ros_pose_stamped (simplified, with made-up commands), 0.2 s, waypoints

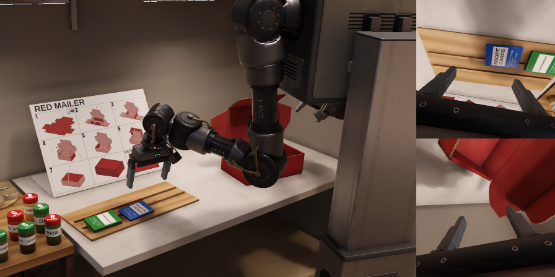R 515 -160 221, 75 6 -66, 28 87 40, 76. L 321 461 110, 27 9 -96, -32 95 0, 105. Base. Camera -1029 741 741, 89 -30 -34, -31 -95 5
right_pose: {position: {x: 0.5152, y: -0.1604, z: 0.2206}, orientation: {x: 0.216, y: 0.884, z: 0.129, w: 0.394}}
right_gripper: {position: 0.0760}
left_pose: {position: {x: 0.3205, y: 0.4607, z: 0.1098}, orientation: {x: -0.163, y: 0.976, z: 0.021, w: 0.140}}
left_gripper: {position: 0.1050}
base: {forward: 0.0000, left: 0.0000, turn_left: 0.000}

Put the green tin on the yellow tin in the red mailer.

right_pose: {position: {x: 0.5152, y: -0.1604, z: 0.2205}, orientation: {x: 0.216, y: 0.884, z: 0.129, w: 0.394}}
left_pose: {position: {x: 0.2966, y: 0.5114, z: 0.1067}, orientation: {x: -0.174, y: 0.975, z: 0.027, w: 0.137}}
